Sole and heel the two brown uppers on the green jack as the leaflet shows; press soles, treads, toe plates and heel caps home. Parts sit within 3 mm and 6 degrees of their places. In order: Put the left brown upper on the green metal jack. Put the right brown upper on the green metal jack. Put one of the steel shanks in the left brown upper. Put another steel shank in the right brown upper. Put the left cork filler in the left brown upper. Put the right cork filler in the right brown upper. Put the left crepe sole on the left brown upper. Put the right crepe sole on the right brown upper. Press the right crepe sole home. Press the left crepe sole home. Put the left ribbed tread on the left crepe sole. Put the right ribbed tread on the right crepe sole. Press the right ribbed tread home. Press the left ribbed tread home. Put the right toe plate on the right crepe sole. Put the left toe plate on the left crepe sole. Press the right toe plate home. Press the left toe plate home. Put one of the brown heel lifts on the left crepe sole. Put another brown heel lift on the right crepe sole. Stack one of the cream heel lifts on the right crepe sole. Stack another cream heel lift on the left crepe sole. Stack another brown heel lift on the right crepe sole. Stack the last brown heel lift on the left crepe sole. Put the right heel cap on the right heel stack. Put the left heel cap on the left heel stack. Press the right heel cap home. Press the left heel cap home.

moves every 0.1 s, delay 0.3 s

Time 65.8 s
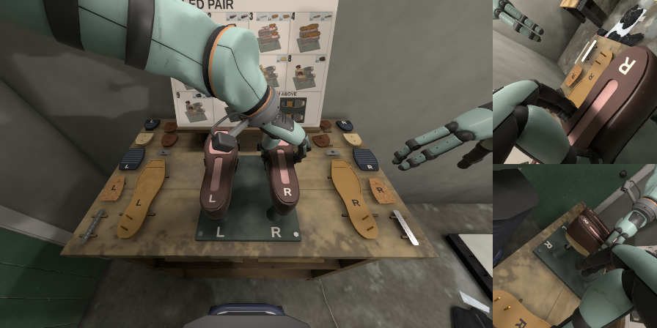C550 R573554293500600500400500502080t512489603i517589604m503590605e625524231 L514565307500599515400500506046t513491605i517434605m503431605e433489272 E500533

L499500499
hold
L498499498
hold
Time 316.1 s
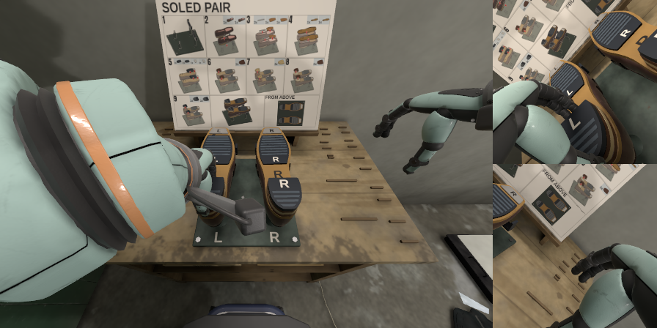C550 R557549299500600500501500600068t512499605i518580606m503579606e623529248 L480562286499600499502499400058t513495605i518425605m504424605e409505279 E500533

Lm500497500
hold
hold
Lt500501500
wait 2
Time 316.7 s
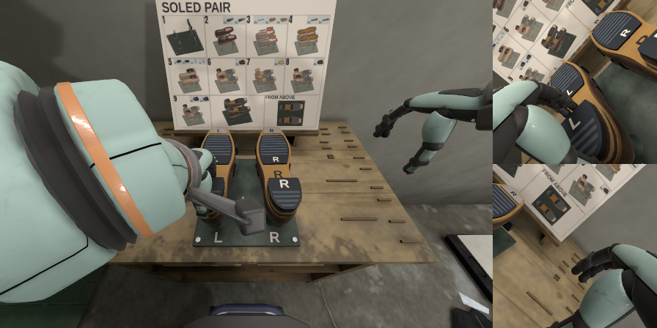C550 R557549299500600500501500600068t512499605i518580606m503579606e623529248 L480562286499600499502499400068t513501605i518421605m504420605e409505279 E500533

hold
L499498499
L499491499
L499485498
L499489498
hold
L500498500
hold
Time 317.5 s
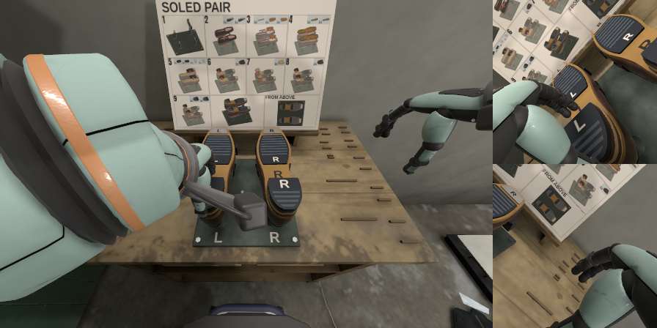C550 R557549299500600500501500600068t512499605i518580606m503579606e623529247 L480559286499600499503499400068t512501605i518421605m504420605e409504278 E500533

Lt500498500i500503500m500502500
Lt500493500i500509500m500508500
Lt500489500i500512500m500512500
Lt500489500i500512500m500512500
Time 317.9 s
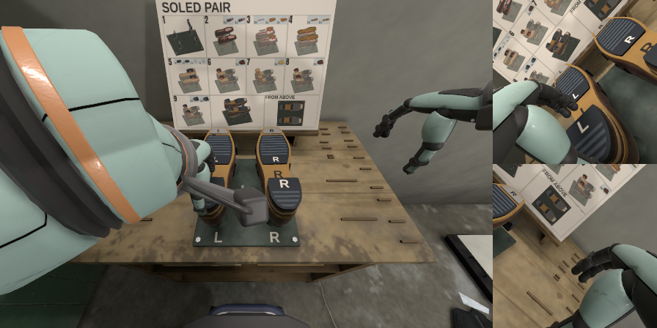C550 R557549299500600500501500600068t512499605i518580606m503579606e623529248 L480558286499600499502499400068t512501605i518421605m504420605e409503278 E500533

Lt500490500i500512500m500512500
Lt500490500i500505500m500505500
Lt500492500i500505500m500505500
Lt500497500i500503500m500504500
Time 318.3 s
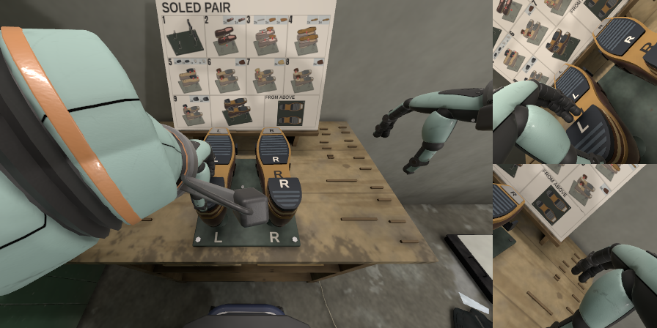C550 R557549299500600500501500600068t512499605i518580606m503579606e623529248 L480558286499600499502499400048t513492605i518432605m504431606e409503278 E500533

Lt500501500i500501500m500501500
Lt501491498i500507499m500504499
Lt500498500i500501500m500501500
Lt501490498i500506499m500504499
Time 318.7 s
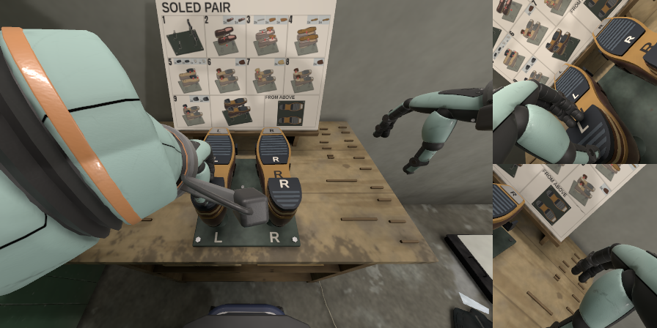C550 R557549299500600500501500600068t512499605i518580606m503579606e623529248 L480558286499600499502499400032t513483605i518439605m504438606e409503278 E500533

Lt500502500i500497500m499500500
hold
hold
Lm500499500
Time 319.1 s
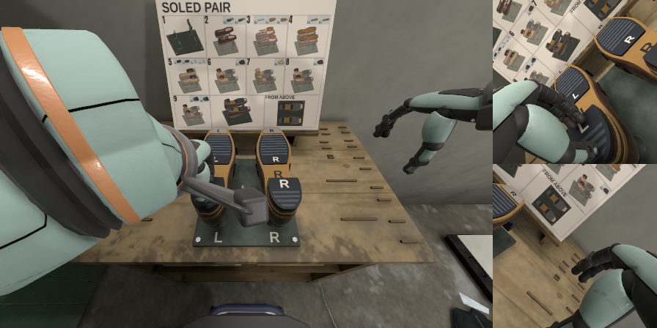C550 R557549299500600500501500600068t512499605i518580606m503579606e623529248 L480558286499600499502499400024t513479604i518443605m504441605e409503278 E500533

hold
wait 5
L499499499500501500500
L499501499501502500500
L499504499501502499500
